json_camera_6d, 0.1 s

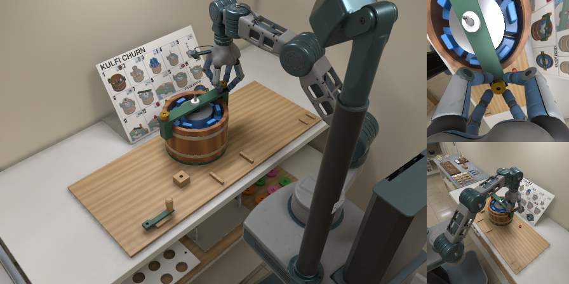R 32 -198 1439, 0 73 68, 39 -62 67, 34, tips 0 -26 156, 28 0 156, 0 27 156, -27 0 156. Base. Camera 1039, 0 -74 -68
{"arm": {"position": [0.032, -0.198, 1.439], "rotation": [-0.919, -0.268, 0.290, 0.395, -0.625, 0.674], "gripper": 0.034, "thumb": [0.000, -0.026, 0.156], "index": [0.028, 0.000, 0.156], "middle": [0.000, 0.027, 0.156], "ring": [-0.027, 0.000, 0.156]}, "base": [0.000, 0.000, 0.000]}

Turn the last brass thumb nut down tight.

{"arm": {"position": [0.032, -0.199, 1.439], "rotation": [-0.999, 0.034, -0.038, -0.051, -0.676, 0.735], "gripper": 0.040, "thumb": [0.000, -0.029, 0.157], "index": [0.029, 0.000, 0.157], "middle": [0.000, 0.029, 0.157], "ring": [-0.029, 0.000, 0.157]}, "base": [0.000, 0.000, 0.000]}
